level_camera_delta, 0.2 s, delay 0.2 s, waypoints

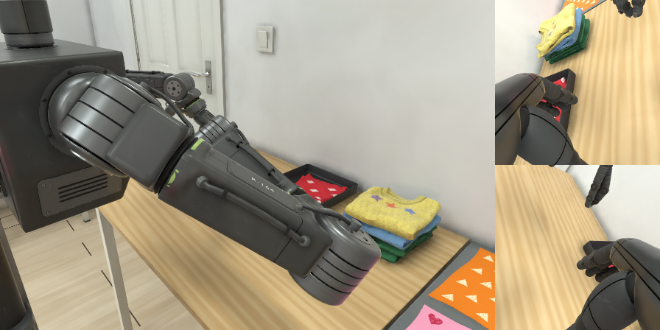R -47 391 706, 2 100 8, 20 -8 98, 81, tips 12 -10 103, 18 88 105, 3 90 106, -11 90 102, -23 88 86. L -97 380 916, 0 100 0, -96 0 29, 81, tips 12 10 103, 18 -89 104, 3 -90 106, -11 -90 102, -23 -85 87. Base. Camera 1311, 0 42 91, 100 1 0

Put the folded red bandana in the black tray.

R497498497500499500500t500500500i500502500m500500500r500500500l500500500 L497498497501500500499t500500500i500499500m500500500r500501500l500497498 B499500500
